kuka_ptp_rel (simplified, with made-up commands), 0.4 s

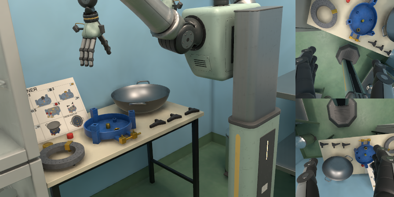R joints 148 12 -96 112 -70 54 107, 336 21 522, 0 0 -100, 0 100 0, 126, tips 0 -75 145, 23 74 147, 0 74 147, -23 74 147. L joints 10 129 8 124 -72 43 -118, 378 394 463, 7 -10 -99, 33 -94 12, 126, tips 0 76 145, 23 -74 147, 0 -74 147, -23 -74 147. Torso joints 746. Base. Camera -696 1018 684, 73 -60 -32, -65 -76 -7

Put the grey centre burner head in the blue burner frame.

R: PTP_REL {A1 0.05, A2 0.10, A3 -0.03, A4 0.00, A5 -0.04, A6 0.06, A7 -0.11}
L: PTP_REL {A1 10.12, A2 -9.63, A3 -14.05, A4 -1.67, A5 -0.10, A6 -5.36, A7 14.76}
